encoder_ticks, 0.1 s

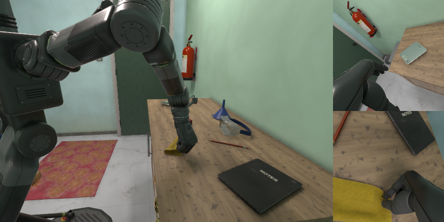R joints -22 109 -19 104 87 -52 119, 300 -531 918, 7 42 -90, -16 -89 -43, 0, tips 15 36 126, 16 53 126, 6 44 69, -10 41 60, -21 41 55. L joints 102 2 -55 69 53 -109 53, 531 -20 1328, 0 0 -100, -100 0 0, 96, tips 15 12 123, 21 -106 124, 4 -106 125, -13 -107 122, -28 -104 102. Torso joints 377. Camera -210 -790 1274, 79 52 -32, 55 -84 2
1802,3293,1833,3233,3040,1462,3406,0,15,36,126,16,53,126,6,44,69,-10,41,60,-21,41,55,3213,2073,1426,2838,2648,804,2650,96,15,12,123,21,-106,124,4,-106,125,-13,-107,122,-28,-104,102,377

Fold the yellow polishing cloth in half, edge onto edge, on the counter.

1802,3293,1833,3234,3040,1462,3406,15,15,25,125,14,70,126,6,44,73,-10,41,62,-20,39,58,3213,2073,1426,2838,2649,804,2650,96,15,12,123,21,-106,124,4,-106,125,-13,-107,122,-28,-104,102,377
